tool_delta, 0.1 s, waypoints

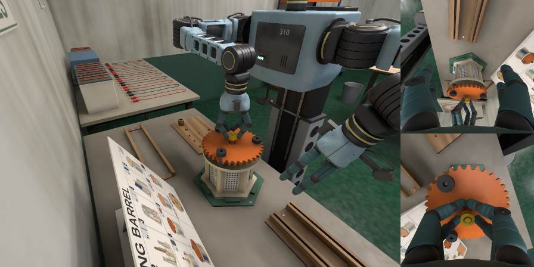R 97 340 541, 0 100 0, 100 0 0, 0, tips 19 -9 128, 19 6 127, -19 19 131, -19 -19 131. L 243 323 350, -27 91 32, -76 0 -65, 112, tips 19 66 131, 19 -66 131, -19 -66 131, -19 66 131. Base. Camera 538, 0 54 84, 100 1 0

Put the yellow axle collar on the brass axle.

R500500507501500500500t500501500i500499499m500487495r500513495 L500500500500500500500t500499500i500500500m500500500r500500500 B500500500
